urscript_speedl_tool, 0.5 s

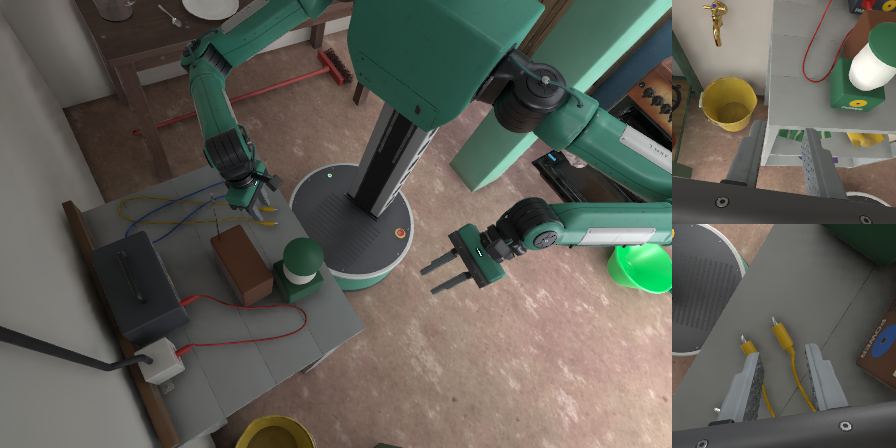R -30 850 447, 33 94 -10, -28 0 -96, 36. L 315 685 236, -64 71 -30, -43 -1 90, 31. Base. Camera 923, 16 88 44, 98 -18 0

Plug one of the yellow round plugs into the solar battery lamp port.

speedl(in_tool([-0.002, 0.001, 0.004, 0.00, 0.00, 0.00]), a=5) # right
rq_move(172) # right
speedl(in_tool([-0.002, 0.000, -0.003, 0.01, -0.01, 0.01]), a=5) # left
rq_move(184) # left
set_base([0.000, 0.000, 0.000])
